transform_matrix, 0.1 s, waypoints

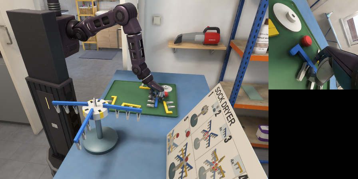R 7 -633 8, -29 -11 -95, 25 -97 3, 3, tips 15 26 90, 15 46 91, 5 36 54, -8 33 49, -17 33 45. Base. Camera -759 -845 556, 78 35 -52, 40 -91 -1
matrix: 0.924 0.249 -0.291 0.007 0.228 -0.968 -0.106 -0.633 -0.308 0.032 -0.951 0.008; gripper: 0.003; thumb: 0.015 0.026 0.090; index: 0.015 0.046 0.091; middle: 0.005 0.036 0.054; ring: -0.008 0.033 0.049; little: -0.017 0.033 0.045
base: 0.000 0.000 0.000

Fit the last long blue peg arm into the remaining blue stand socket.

matrix: 0.940 0.154 -0.305 0.002 0.119 -0.984 -0.130 -0.637 -0.320 0.086 -0.944 0.042; gripper: 0.000; thumb: 0.015 0.027 0.089; index: 0.016 0.042 0.089; middle: 0.005 0.037 0.053; ring: -0.008 0.034 0.049; little: -0.017 0.034 0.043
base: -0.001 -0.001 0.001
